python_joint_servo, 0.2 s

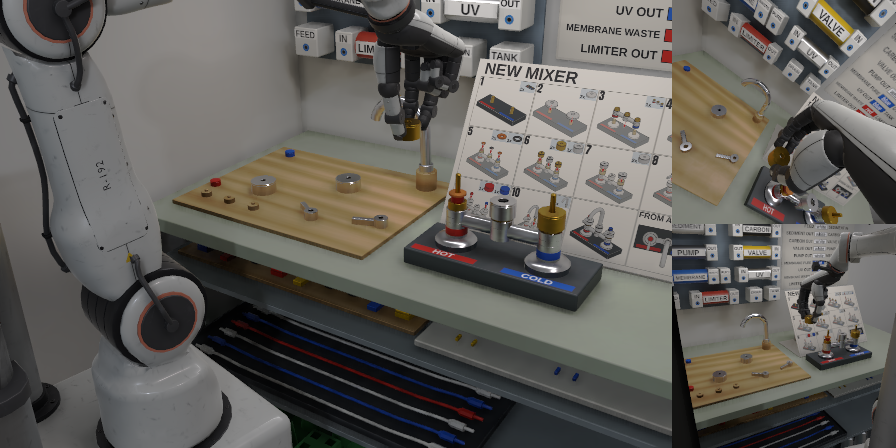R joints 3 -15 111 1 54 -38, 555 39 216, 4 2 -100, 97 24 4, 29, tips 22 39 176, 35 90 178, 9 90 178, -15 61 79, -31 59 72. Torso joints 387. Base. Camera -274 -738 587, 59 68 -43, 74 -67 -4
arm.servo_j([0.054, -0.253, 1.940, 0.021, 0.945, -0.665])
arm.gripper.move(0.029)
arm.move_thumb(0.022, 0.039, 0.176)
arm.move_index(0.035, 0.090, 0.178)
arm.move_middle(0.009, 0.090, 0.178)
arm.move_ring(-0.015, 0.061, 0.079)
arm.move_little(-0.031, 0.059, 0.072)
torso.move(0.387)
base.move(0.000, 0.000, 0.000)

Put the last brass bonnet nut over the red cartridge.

arm.servo_j([0.197, -0.186, 1.877, 0.162, 1.061, -1.023])
arm.gripper.move(0.015)
arm.move_thumb(0.024, 0.070, 0.167)
arm.move_index(0.032, 0.073, 0.173)
arm.move_middle(0.008, 0.078, 0.173)
arm.move_ring(-0.015, 0.062, 0.079)
arm.move_little(-0.030, 0.059, 0.073)
